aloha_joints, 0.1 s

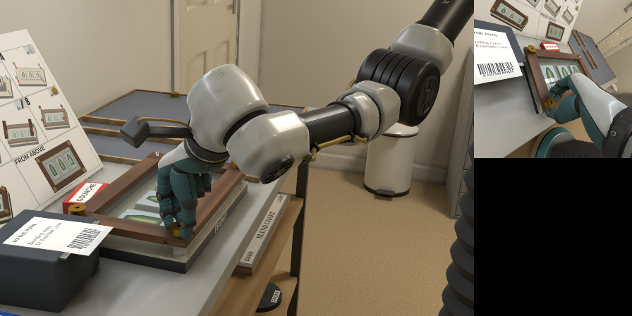R joints 45 8 48 -30 -104 106, 530 -409 69, 1 0 -100, -44 -90 0, 19, tips 13 29 124, 23 63 126, 6 62 125, -10 43 56, -22 42 51. Torso joints 389. Base. Camera 1056 69 434, -76 -55 -35, -60 80 3
[0.788, 0.135, 0.836, -0.524, -1.817, 1.850, 0.19, 0.013, 0.029, 0.124, 0.023, 0.063, 0.126, 0.006, 0.062, 0.125, -0.010, 0.043, 0.056, -0.022, 0.042, 0.051, 0.389, 0.000, 0.000, 0.000]

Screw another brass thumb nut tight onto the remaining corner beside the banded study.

[0.622, 0.151, 1.126, -0.520, -1.690, 1.451, 0.28, 0.014, 0.024, 0.124, 0.023, 0.069, 0.125, 0.006, 0.067, 0.125, -0.010, 0.043, 0.057, -0.021, 0.041, 0.051, 0.389, 0.000, 0.000, 0.000]
